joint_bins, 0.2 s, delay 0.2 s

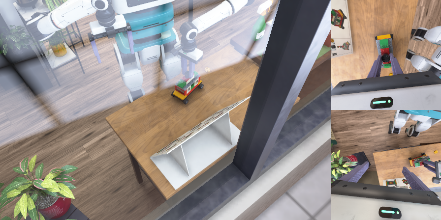R joints 99 51 -67 113 -71 115 -112, 375 -227 372, 0 0 -100, 0 100 0, 128. L joints 92 30 -103 112 -94 78 22, 388 93 140, 1 0 -100, -87 -49 0, 30. Torso joints 393. Base. Camera 1314 -307 1215, -57 17 -81, 34 94 -5

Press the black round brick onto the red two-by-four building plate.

128 128 128 128 128 128 128 255 129 128 129 129 129 129 128 41 128 128 128 128
